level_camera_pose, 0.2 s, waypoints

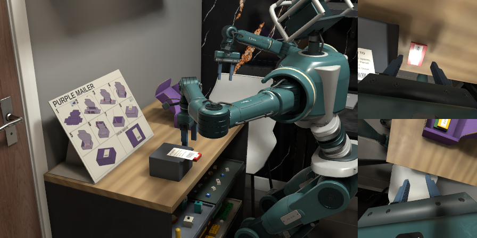R 211 562 1919, -9 98 -18, -99 -10 -7, 42. L 34 645 1393, 1 100 -1, 41 0 91, 72. Base. Camera 1489, 0 37 93, 100 1 0
R553640730491598482401490493042 L509661598501600499541500591072 B500500500

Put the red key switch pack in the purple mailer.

L509667598501600499541500591072
